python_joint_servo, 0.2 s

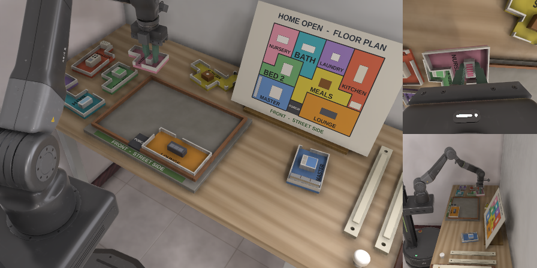R joints -11 56 64 0 60 12, 680 51 88, 0 0 -100, -2 -100 0, 22. Torso joints 454. Base. Camera -255 -518 842, 64 26 -72, 39 -92 2
arm.servo_j([-0.187, 0.980, 1.112, 0.003, 1.049, 0.210])
arm.gripper.move(0.022)
torso.move(0.454)
base.move(0.000, 0.000, 0.000)

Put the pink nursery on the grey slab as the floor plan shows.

arm.servo_j([-0.175, 0.946, 1.186, 0.002, 1.011, -0.132])
arm.gripper.move(0.016)
